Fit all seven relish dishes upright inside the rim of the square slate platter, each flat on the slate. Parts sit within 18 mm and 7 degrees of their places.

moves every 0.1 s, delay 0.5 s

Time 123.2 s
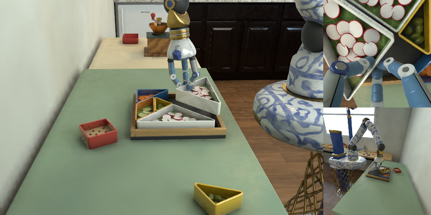C525 R518591482515598489426518565000t500488646i504504646m495503646e562475460

R501506502501498499500
R500508501
R500508500
R500509500
R500511500
R500511500
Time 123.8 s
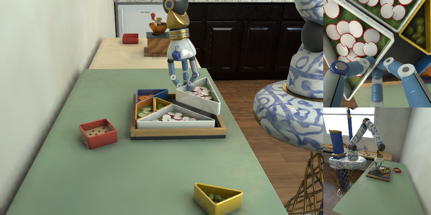C525 R518592483516598489426519565000t500488646i504504646m495503646e562476460

R500509500
R501508499
R501508498
R501506497
R502503497
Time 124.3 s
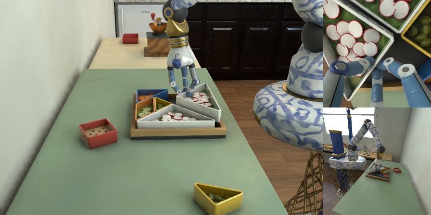C525 R518598483516598491425518564000t500488646i504504646m495503646e558478459

R502502498
R501501499
R501501499
hold
hold
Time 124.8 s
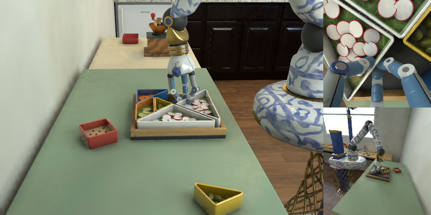C525 R518604482516598491425518564000t500488646i504504646m495503646e555481459

R500502499t500516492i481488486m519489486
Rt500499500i499500500m501500500
R501502499500500500500i501500500m499500500
Rt500499500i501501500m499501500
R500501500t500498499i501501499m499501499
Rt500497500i502501499m499501499
